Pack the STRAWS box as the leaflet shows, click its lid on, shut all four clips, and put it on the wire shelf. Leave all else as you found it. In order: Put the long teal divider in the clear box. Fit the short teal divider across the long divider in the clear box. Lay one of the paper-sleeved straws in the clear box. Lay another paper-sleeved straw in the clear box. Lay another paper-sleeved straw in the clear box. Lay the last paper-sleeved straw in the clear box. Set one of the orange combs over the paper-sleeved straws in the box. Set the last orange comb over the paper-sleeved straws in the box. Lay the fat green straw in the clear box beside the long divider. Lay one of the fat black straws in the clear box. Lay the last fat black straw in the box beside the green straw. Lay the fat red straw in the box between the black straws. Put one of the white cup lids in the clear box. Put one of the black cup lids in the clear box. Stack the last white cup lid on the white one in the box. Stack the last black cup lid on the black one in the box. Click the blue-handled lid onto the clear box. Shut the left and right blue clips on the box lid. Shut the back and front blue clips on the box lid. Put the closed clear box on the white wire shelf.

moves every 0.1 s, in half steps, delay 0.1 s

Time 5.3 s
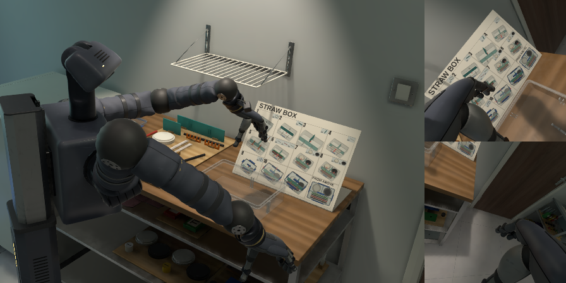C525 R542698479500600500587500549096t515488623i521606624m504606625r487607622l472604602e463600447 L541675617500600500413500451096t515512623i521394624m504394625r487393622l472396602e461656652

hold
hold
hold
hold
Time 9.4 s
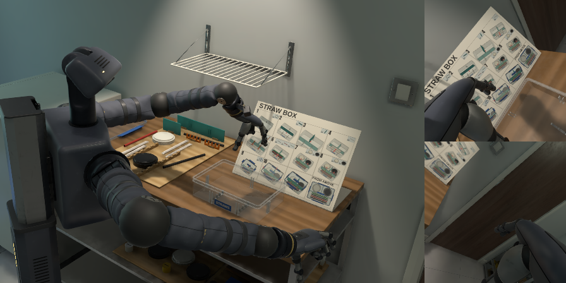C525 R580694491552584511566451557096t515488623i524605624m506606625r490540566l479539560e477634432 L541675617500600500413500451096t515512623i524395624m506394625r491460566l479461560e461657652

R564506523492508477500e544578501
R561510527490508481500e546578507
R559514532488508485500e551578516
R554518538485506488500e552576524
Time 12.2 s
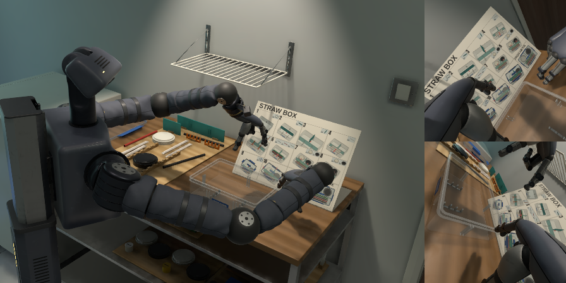C525 R575704583499595531461472587096t515488623i524605624m506606625r490540566l479539560e528678500 L541675617500600500413500451096t515512623i524395624m506394625r491460566l479461560e461657652

R506484479518502522500e501498494
R508484481516502518500e500498496
R508484485513502513500e500498496
R505486488511502511500e500498496
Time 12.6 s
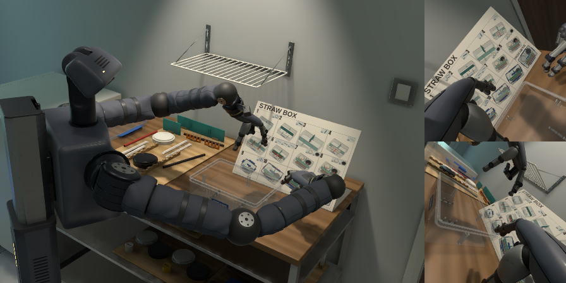C525 R576700579487590542467456584096t515488623i524605625m506606625r490540566l479539560e528677499 L541675617500600500413500451096t515512623i524395624m506394625r491460566l479461560e461657652

R503490490509502509500
R503492492505502507500
R502496496504500504500
hold
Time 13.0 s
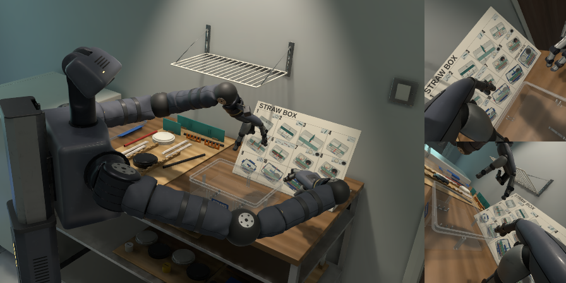C525 R577698577483586547470450581096t515488623i524605625m506606625r490540566l479539560e528677499 L541675617500600500413500451096t515512623i524395624m506394625r491460566l479461560e461657652

hold
hold
R498498500t500503501i500496501m500497500 L483498512t500497501i500506501m500503500e484490520
Rt500511501i500488501m500488500 L461498526498498502500t500489501i500515501m500512500e470482539
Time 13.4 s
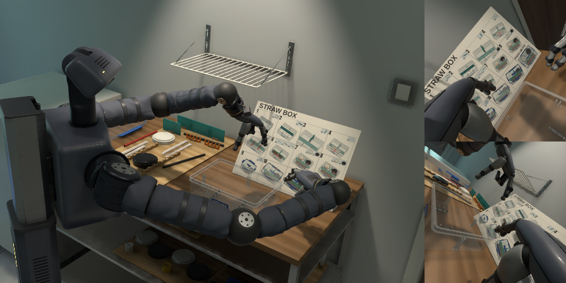C525 R577698577482586547470450581096t515488623i524604625m506606625r490540566l479539560e528677499 L540675618500600500413500451096t515512623i524396625m506394625r491460566l479461560e460656654

Rt500512501i500488500 L439498542498496504500t500488501i500514501e456492552
R498500500t500512500m500488500 L426498552497496506500t500488500i500511500m500512500e448508557
Rt500511500i500492499m500488500 L420496556495496506500t500489500i500511500m500512500e441512558
R500498500500502498500t500513500i500488500m500488500 L415494557495496506500t500487500i500511500m500512500e435506557
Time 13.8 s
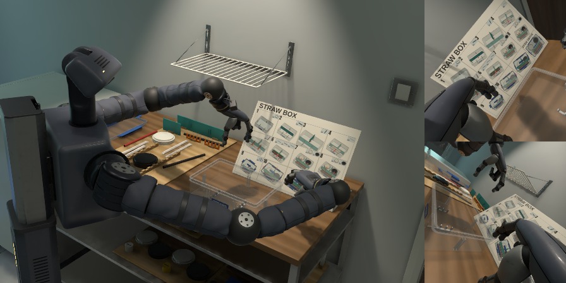C525 R576698577483587547470450581069t515505624i524589625m506588625r490540566l479539560e528677498 L523675630497600497414496448067t515495624i524415626m506412625r491460566l479461560e449657666

Rt500514500i500487500m500488500e499504494 L413496559495496508500t500486500i500511500m500512500e423486558
Rt500512500i500488500m500488500 L413496559495494508500t500488500i500512500m500512500e416480555
Rt500510500i500488500m500488500 L413496559495494508500t500490500i500512500m500512500e410482551
Rt500509500i500489500m500488500 L415496559497496508500t500491500i500506500m500512500e411486543
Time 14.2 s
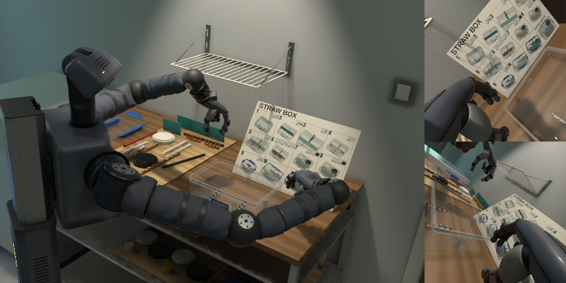C525 R576698577484587547470450582042t515518624i524575625m506575625r490540566l479539560e528678498 L506674641493600494417491445041t515482624i524428626m506425625r491460566l479461560e430654678

Rt500508500i500495500m500495500 L415494559497496506500t500492500i500505500m500505500e408488536
Rt500503500i500497500m501496500 L413496559495496506500t500497500m500504500
Rt500503500 L413496559495496508500t500497500
Rt500502499i500497499m500497499 L415496559497496508500t500498499i500503499m500503499
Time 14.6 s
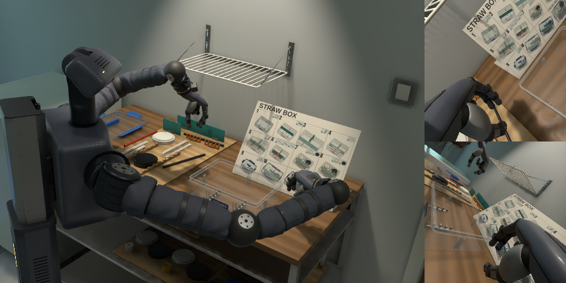C525 R576698577484587547470450581028t515525624i524568625m507568625r490540566l479539560e528677498 L485673656489599491419485443028t515475624i524433626m506432625r491460566l479461560e410654685

Rt501511498i499493499m500493498r500501498l500500498 L415496557497496506500t500491498i499505499m500506499r500500497l500499498
Rt500503500i500499500m500498500r500501500l501500500 L415496557495494506500t500499500i500499500m501500500r499500500l500499500
Rt500508498i500497499m500497499r500500498l500500498 L415496559495494508500
Rt499495501i501504501m500504501r500500501l500500501 L415496559497496508500i500497500r500500501l500500501
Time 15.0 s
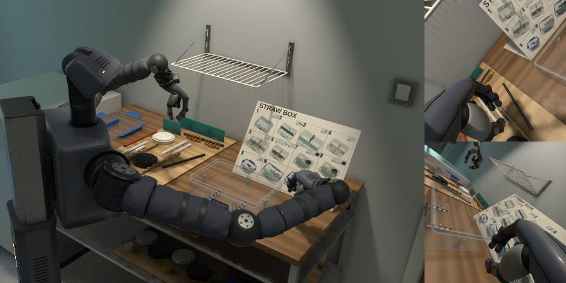C525 R576698577484587547470450581019t516531624i523565625m507564625r490541565l479539559e528677498 L468673667485598488422481440024t515472624i524433625m506434625r490460566l479460559e389655687

L415496557497496506500i500499500m500499500
Ri500503501m500503501 L416496555495496506500
Rr500500501 L420496554495496506500
L428498551497496506500
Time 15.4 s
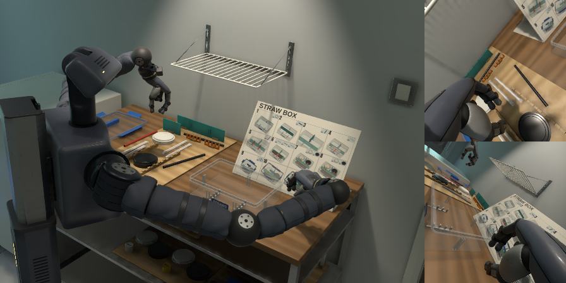C525 R576698577484587547470450581026t515526624i524567625m506567625r490540566l478539559e528677498 L448672681482597484425476439026t515474624i524432625m507433625r490460566l479461560e369655684

L448498539
L467498523500498502500
L485498510500498502500
hold
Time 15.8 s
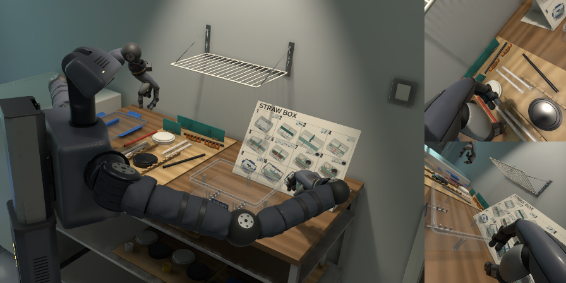C525 R576698577484587547470450581026t515526624i524567625m506567625r490540566l478539559e528677498 L442671685480597484426474438026t515474624i524432625m507433625r490460566l479461560e361655681

L500500500
hold
L502502502
L515510510502498498500
L532520518507496495500
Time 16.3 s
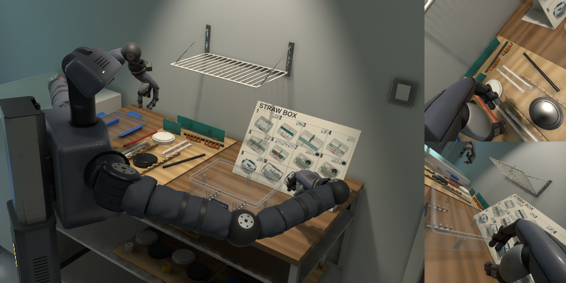C525 R576698577484587547470450581026t515526624i524567625m506567625r490540566l478539559e528677498 L444673687482597485427476437026t515474624i524432625m507433625r490460566l479461560e362655681

L551530530509496491500
L564536543513494487500
L571538550516492486500
L574536556516492486500e537508514
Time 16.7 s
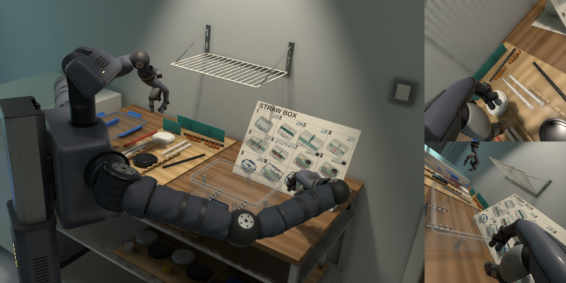C525 R576698577484587547470450582026t515526624i524567625m506567625r490540566l478539559e528677498 L458681697491599493428489431026t515474624i524432625m507433625r490460566l479461560e368657683

L574534560516492486500e539506514
L572532562518492484500
L571528566518492484500
L571524568518490484500
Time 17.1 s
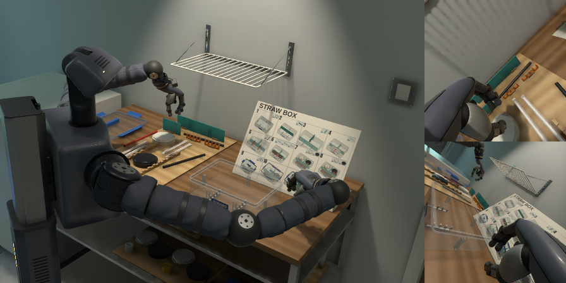C525 R576698577484587547471450582026t515526624i524567625m506567625r490540566l478539559e528677498 L473687709500600503431502427026t515474624i524432625m507433625r490460566l479461560e377659686

L569522570518490484500
L567522572518492484500
L569522572518492484500
L567524570518492486500
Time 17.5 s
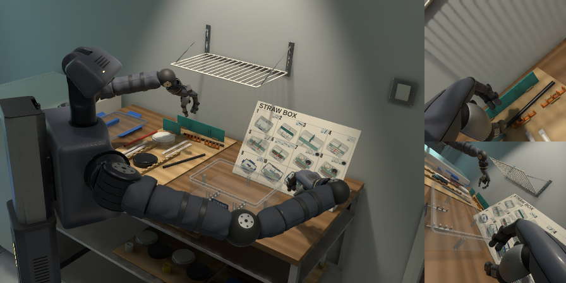C525 R576698577484587547470450582026t515526624i524567625m506567625r490540566l478539559e528677498 L488692725511598515437519424026t515474624i524432625m507433625r490460566l479461560e389664687

L560528563513492487500e552516500
L549532554505490492500e553512498
L536530540491492505500e561506494
L523526527478496514500e565498493
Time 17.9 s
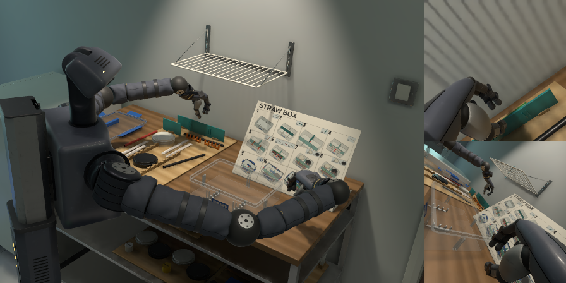C525 R576698577484587547470450582026t515526624i524567625m506567625r490540566l478539559e528677498 L500699737510598515442519420026t515474624i524432625m507433625r490460566l479461560e402666686

L514524516474498517500e565488493
L509524509476498516500e555494490
L506520505485498510500e539498492
L500520502493498505500
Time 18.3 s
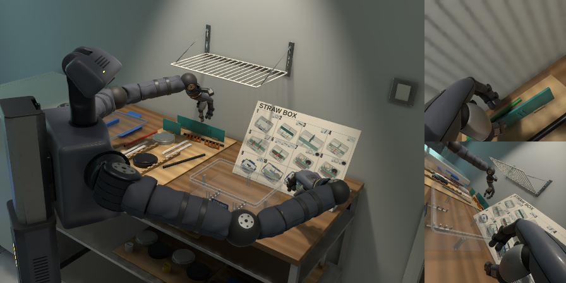C525 R577698577484587547471450582026t515526624i524567625m506567625r490540566l478539559e528677498 L502704738501600501442501418026t515474624i524432625m507433625r490460566l479461560e414665684

L498512500
L500504500500500500500
hold
hold
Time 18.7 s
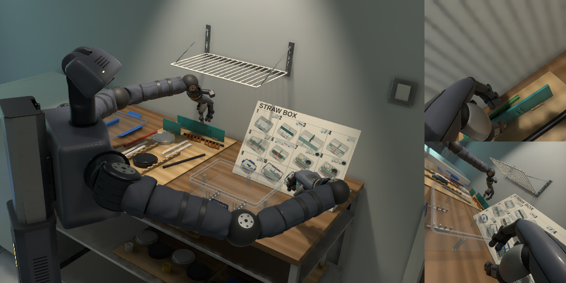C525 R576698577484587547470450581026t515526624i524567625m506567625r490540566l478539559e528677498 L501706738500600500443500418026t515474624i524432625m507433625r490460566l479461560e414665684

L500512498
L500526498t500496500i500504500m500504500
L500530500t500495500i500505500m500505500
L500524500t500495500i500505500
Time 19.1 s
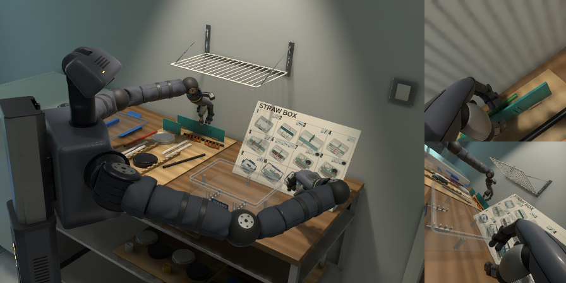C525 R576698577484587547470450581026t515526624i524567625m506567625r490540566l478539559e528677498 L502711738500600500443500418019t515470624i524436625m507436625r490460566l479461560e414667684

L500514500t500496500i500505500m500505500
Lt500496500i500505500m500505500
Lt500496500i500505500m500505500
Lt500496500i500505500m500505500
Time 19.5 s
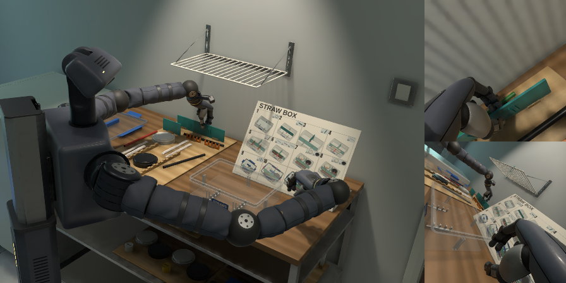C525 R576698577484587547470450581026t515526624i524567625m506567625r490540566l478539559e528677498 L501712738500600500443500418010t515466624i524441625m507441625r490460566l479461560e414668684

Lt500496500i500505500m500505500
Lt500496500i500505500m500505500
Lt500496500i500506500m500505500
Lt500499500i500502500m500501500
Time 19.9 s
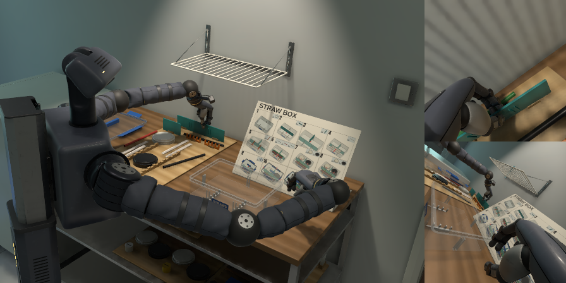C525 R576698577484587547470450581026t515526624i524567625m506567625r490540566l478539559e528677498 L502712738500600500443500418002t515463625i524446626m507446626r490460566l479461560e414668684

L498498500t500492497i499503498m499503498r500500499l500500499
L500488500t501485494i498505497m499505496r500500497l500500497
L500474500t502481492i498508496m499508495l501500497
L498468498506500497500t502483493r500500497
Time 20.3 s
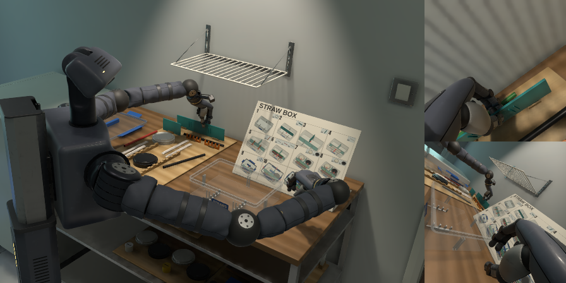C525 R576698577484587547470450582026t515526624i524567625m506567625r490540566l478539559e528677498 L502709738500600500443500418000t515461624i523447625m506446625r490460563l479461557e414667684

L498466496515500492500i498509497m499509496r500500497l501499498
L497464494522500486500l500500498
L497460490526500481500i498509496r500500497l500500498
L498460486530500479500r500500497l500500498
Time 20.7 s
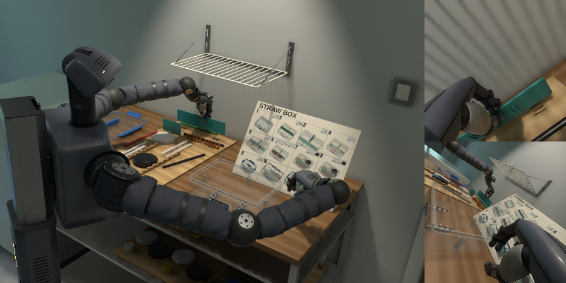C525 R576698577484587547470450581026t515526624i524567625m506567625r490540566l478539559e528677498 L501701738510598515444519419000t515461624i524447626m505447625r491460561l479460555e406667686

L498462478530500479500
L501464468524500482500r500499497l500499498
L507464456517500488500
L511468433506500497500e498488502
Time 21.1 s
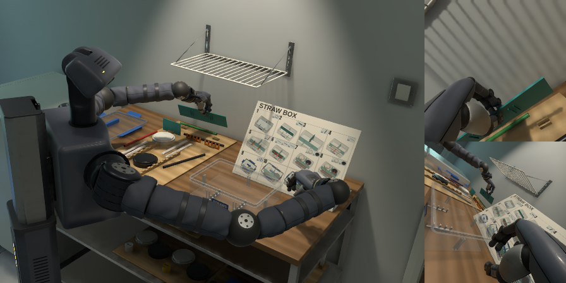C525 R576698577484587547470450581026t515526624i524567625m506567625r490540566l478539559e528677498 L502693731523591533448541425000t515461624i524447625m505447625r491459557l479459552e398668686

L516478411496500504500r499499499l500499499
R500500498 L519486399491500507500
L519496395491500507500
L517500397491500507500r500498499l500500499
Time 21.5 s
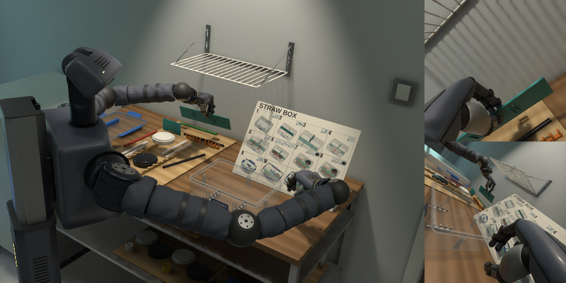C525 R576698577484587547470450581026t515526624i524567625m506567625r490540566l478539559e528677498 L506690707520594529447535423000t515461624i524447625m505447625r490458556l478458552e403666686

L517500397489500507500
L519498395489500507500e551496491
L521500396491500507500e553496490
L523500396491500507500e560498486
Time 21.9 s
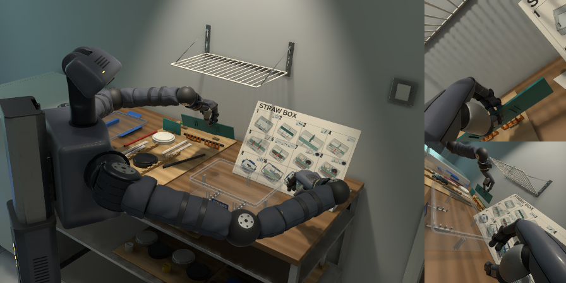C525 R576698577484587547470450581026t515526624i524567625m506567625r490540566l478539559e528677498 L510690684516596523445527421000t515461624i524447625m505447625r490457556l478459551e413666684

L525500398491500507500e566500481
L527498398491500507500e569500477
L527498398489500507500e571500471
L529500399491500507500e574502466
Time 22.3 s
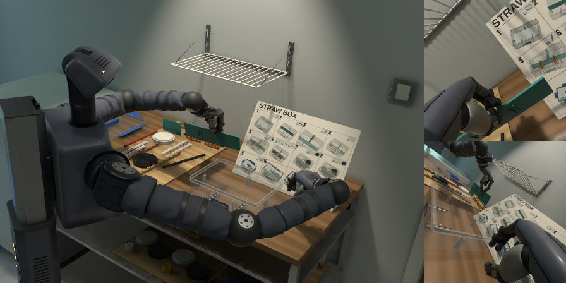C525 R576698577484587547470450582026t515526624i524567625m506567625r490540566l478539559e528677498 L514690665511598517444520419000t515461624i524447625m505447625r490457556l478459551e428667679

L531500399491500505500e577500458
L533500401491500507500e575496454
L535498401491502507500e571472453
L539500402491502505500e568450451
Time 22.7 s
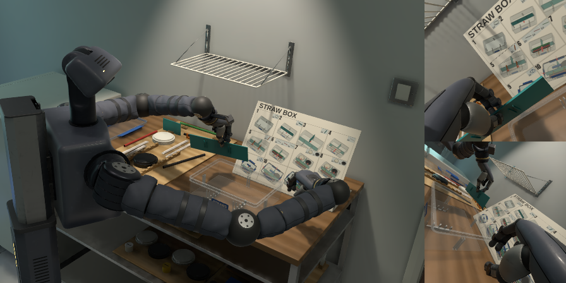C525 R576698577484587547471450582026t515526624i524567625m506567625r490540566l478539559e528677498 L522690640506599510443512419000t515461624i524447625m505447625r490457556l478459551e445664669

L539498404491500505500e564436449
Re500498498 L539498404491500505500e561432440
L538500406491500505500i497509496m500509495e558436432
L538500410491500507500e550440429
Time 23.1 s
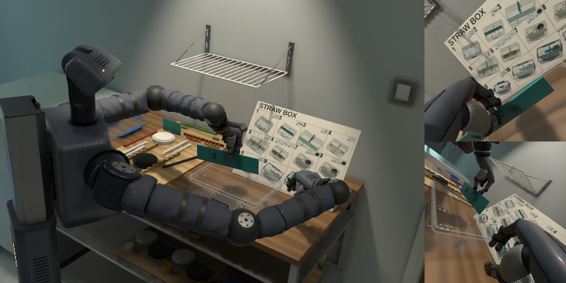C525 R576698577484587547471450581026t515526624i524567625m506567625r490540566l478539559e528677497 L530690621503600505443505418000t515461624i524447625m505447625r490457556l478459551e458650656

L535500417491500505500e543464432
L524506442494500503500
L512514467
L505510488
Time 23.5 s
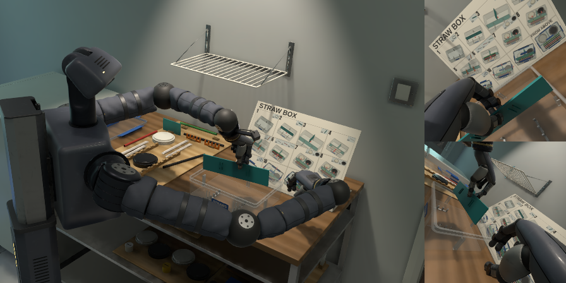C525 R577698577484587547470450581026t515526624i524567625m506567625r490540566l478539559e528677497 L535692607499600500443500418000t515461624i523447625m505447625r490457556l478459551e465647645

hold
hold
hold
L500500498504500500500
L500502498508502501500
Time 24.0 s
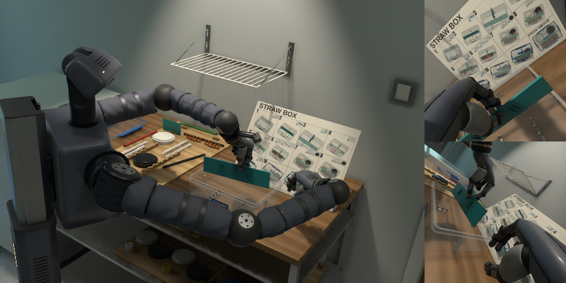C525 R576698577484587547470450581026t515526624i524567625m506567625r490540566l478539559e528677497 L535692607499600501443500418000t515461624i523447625m505447625r490457556l478459551e465647644

L500502498508502501500
L500504500508500503500
L500504500510500503500
L500504498510502503500
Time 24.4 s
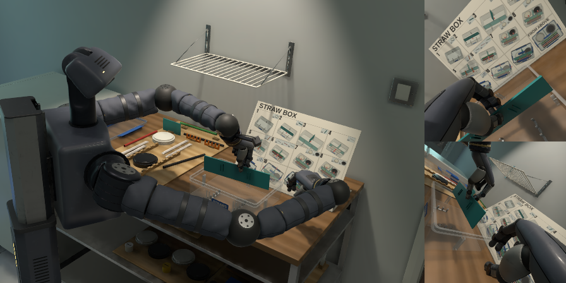C525 R576698577484587547470450581026t515526624i524567625m506567625r490540566l478539559e528677497 L535693607498600508442505419000t515461624i523447625m505447625r490457556l478459551e466646641

L500502498508502503500
L500504498508500503500t501484494m500509495
L500514500506500501500
L500522500
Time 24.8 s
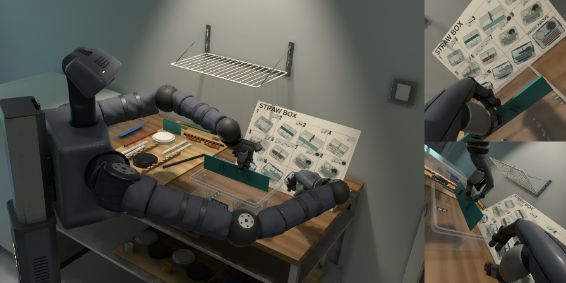C525 R576698577484587547470450581026t515526624i524567625m506567625r490540566l478539559e528677497 L535694607496599513442508419000t515461624i523447625m506447625r490457556l478459551e467647639

L500526500
L500526500
L498516500
hold
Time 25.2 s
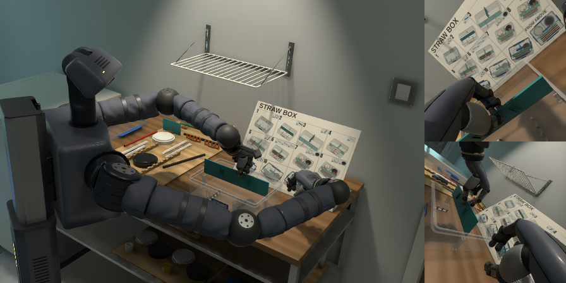C525 R577698577484587547470450581026t515526624i524567625m506567625r490540566l478539559e528677497 L536700607496599514441509419000t515461624i523447625m506447625r490457556l478459551e468650639

hold
L500500502500498502500
L502502502
L502508500
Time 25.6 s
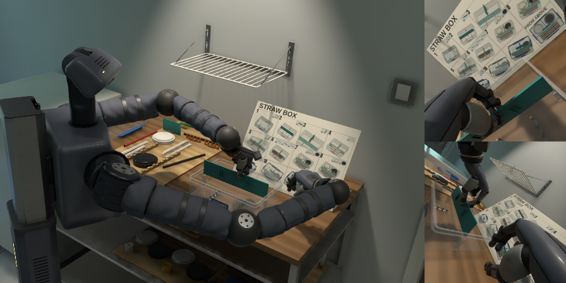C525 R576698577484587547471450581026t515526624i524567625m506567625r490540566l478539559e528677497 L536700607495599513442508419000t515461624i523447625m506447625r490457556l478459551e468650639

L500512500
L500514500
L500512502
hold
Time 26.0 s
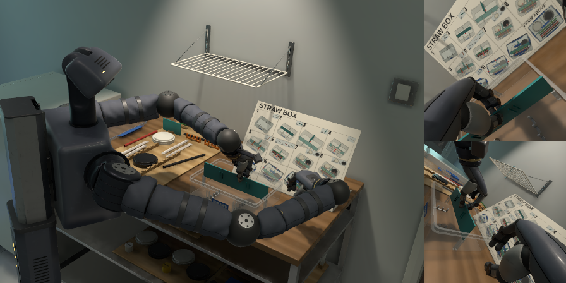C525 R576698577484587547471450581026t515526624i524567625m506567625r490540566l478539559e528677497 L536703607495599514442508419000t515461624i523447625m506447625r490457556l478459551e468652639

L498502500
hold
L500500500
L500502500
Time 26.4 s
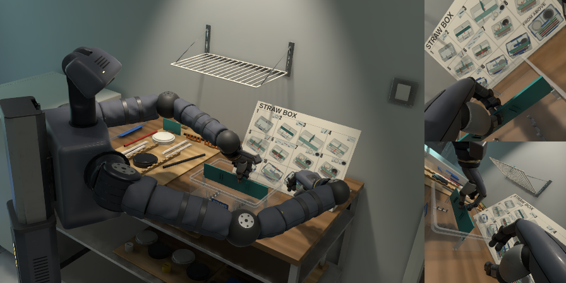C525 R576698577484587547470450581026t515526624i524567625m506567625r490540566l478539559e528677497 L536703607495599513442508419000t515461624i523447625m506447625r490457556l478459551e468652639

L500512500e502498496
L500522500
L500526500
L498528500
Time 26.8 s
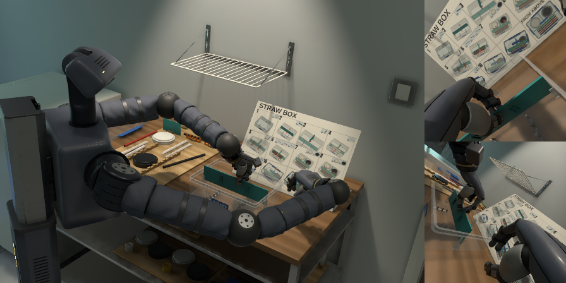C525 R576698577484587547470450581026t515526624i524567625m506567625r490540566l478539559e528677497 L536708607495599513442508419000t515461624i523447625m506447625r490457556l478459551e468653639

L498528500
L500526502t501488496i499507498m500507496
L500516500t500496499i500502499m500502499
Lt500501500i500499500m500499500
